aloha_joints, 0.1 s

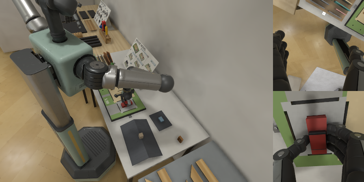R joints 78 45 -113 128 -69 -27 102, 332 -192 24, 2 0 -100, 37 93 1, 31, tips 0 -26 145, 23 23 146, 0 23 146, -23 23 147. L joints 9 136 3 122 -72 45 -143, 363 426 426, 0 0 -100, 0 -100 0, 126, tips 0 76 145, 23 -74 147, 0 -74 147, -23 -74 147. Torso joints 805. Base. Camera -227 -714 995, 53 42 -73, 67 -74 7
[0.149, 2.375, 0.055, 2.123, -1.263, 0.782, -2.502, 1.00, 0.000, 0.076, 0.145, 0.023, -0.074, 0.147, 0.000, -0.074, 0.147, -0.023, -0.074, 0.147, 1.356, 0.780, -1.972, 2.228, -1.205, -0.471, 1.776, 0.25, 0.000, -0.026, 0.145, 0.023, 0.023, 0.146, 0.000, 0.023, 0.146, -0.023, 0.023, 0.147, 0.805, 0.000, 0.000, 0.000]

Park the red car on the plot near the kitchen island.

[0.148, 2.375, 0.055, 2.123, -1.263, 0.781, -2.502, 1.00, 0.000, 0.076, 0.145, 0.023, -0.074, 0.147, 0.000, -0.074, 0.147, -0.023, -0.074, 0.147, 1.343, 0.781, -1.975, 2.215, -1.192, -0.479, 1.758, 0.13, 0.000, -0.013, 0.141, 0.023, 0.015, 0.145, 0.000, 0.017, 0.145, -0.023, 0.016, 0.145, 0.805, 0.000, 0.000, 0.000]
